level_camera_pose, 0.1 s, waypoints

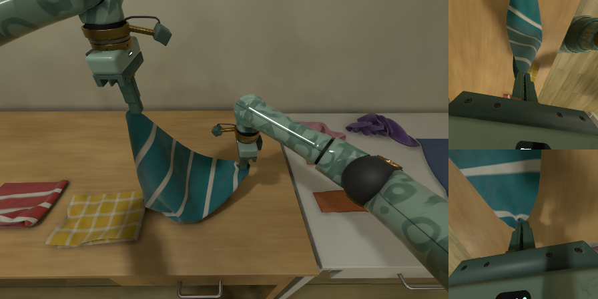R 62 485 416, 0 100 1, -7 -1 100, 3. L -188 230 359, 0 100 0, 1 0 -100, 1. Base. Head 0 45. Camera 1409, 0 71 71, 100 0 0
R516621354500600501493499600003 L453557340500600500501500400001 B500500500 E500500

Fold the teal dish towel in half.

R519615354500600500490500599003 L452557341500600500501500400002 E495502
